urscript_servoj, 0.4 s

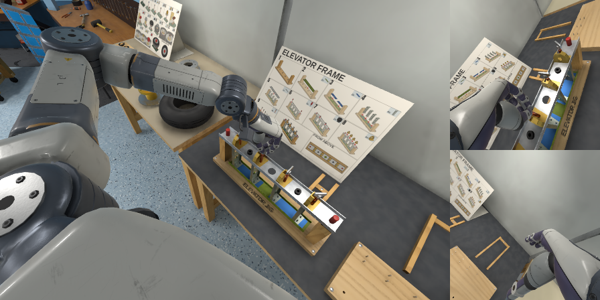R joints 114 90 -65 108 -86 102 -161, 391 -469 557, 0 0 -100, 100 0 0, 96, tips 15 -12 123, 21 106 124, 4 106 125, -13 107 122, -28 104 102. L joints 93 57 -108 118 74 -39 16, 492 153 226, -1 0 -100, -64 77 1, 0, tips 17 -42 122, 22 -58 125, 2 -52 122, -10 -40 59, -21 -40 53. Torso joints 861. Base. Camera 112 43 705, 51 34 -79, 56 -83 0
servoj([1.9938, 1.5666, -1.1356, 1.8825, -1.5059, 1.7734, -2.8182]) # right
rq_move(0) # right
set_thumb([0.015, -0.012, 0.123]) # right
set_index([0.021, 0.106, 0.124]) # right
set_middle([0.004, 0.106, 0.125]) # right
set_ring([-0.013, 0.107, 0.122]) # right
set_little([-0.028, 0.104, 0.102]) # right
servoj([1.6221, 1.0029, -1.8894, 2.0518, 1.2991, -0.6886, 0.2776]) # left
rq_move(255) # left
set_thumb([0.017, -0.042, 0.122]) # left
set_index([0.022, -0.058, 0.125]) # left
set_middle([0.002, -0.052, 0.122]) # left
set_ring([-0.010, -0.040, 0.059]) # left
set_little([-0.021, -0.040, 0.053]) # left
set_torso([0.861])
set_base([0.000, 0.000, 0.0000])

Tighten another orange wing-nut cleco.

servoj([1.9925, 1.5675, -1.1358, 1.8806, -1.5062, 1.7723, -2.8209]) # right
servoj([1.5885, 0.9447, -1.8347, 1.8451, 1.9366, -0.7914, -0.7354]) # left
set_thumb([0.014, -0.052, 0.119]) # left
set_index([0.022, -0.050, 0.122]) # left
set_middle([0.006, -0.051, 0.122]) # left
set_ring([-0.011, -0.042, 0.056]) # left
set_little([-0.021, -0.042, 0.051]) # left
set_base([0.000, 0.000, 0.0001])
